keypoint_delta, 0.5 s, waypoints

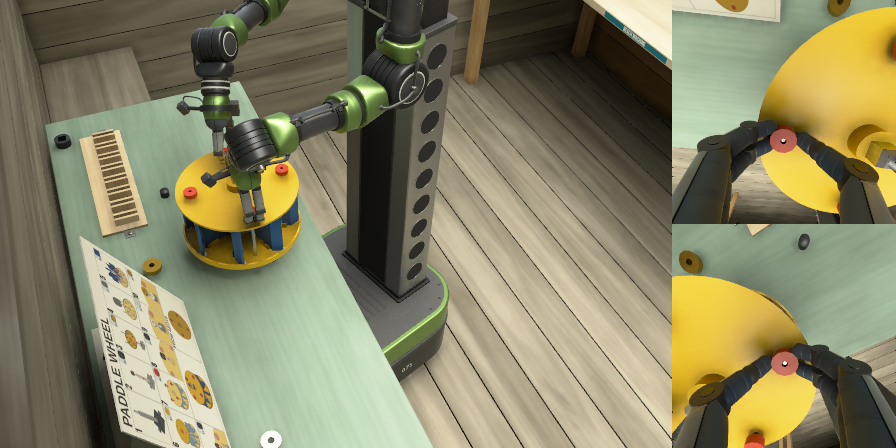R -253 1041 1251, 1 100 0, 1 0 100, 22, tips 0 -21 145, 12 17 146, -12 19 146. L -181 1042 1065, 0 100 0, -37 0 93, 21, tips 0 21 145, 12 -16 146, -12 -18 146. Base. Camera 1230, 0 71 70, 100 1 0

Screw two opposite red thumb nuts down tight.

R503498500543500520453500480t500497500i500504500m500503500 L500499500463500463540499537t500505501i500494500m500495500 B500500500
